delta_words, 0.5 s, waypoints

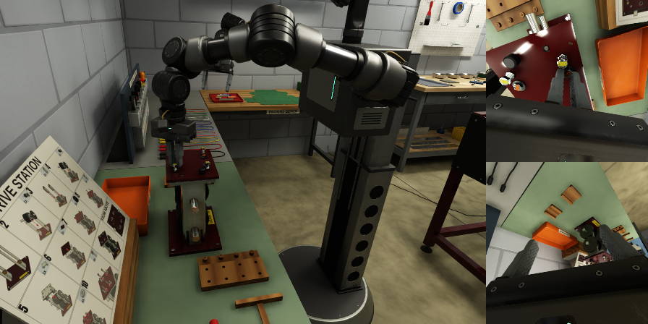R -108 271 1297, -15 88 -45, 95 0 -31, 100. L -174 369 755, 0 100 0, -96 0 30, 12. Camera 1394, 2 43 90, 100 -4 0

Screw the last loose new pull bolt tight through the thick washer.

R right 0 L right 3 near 1 cw 34 open 15
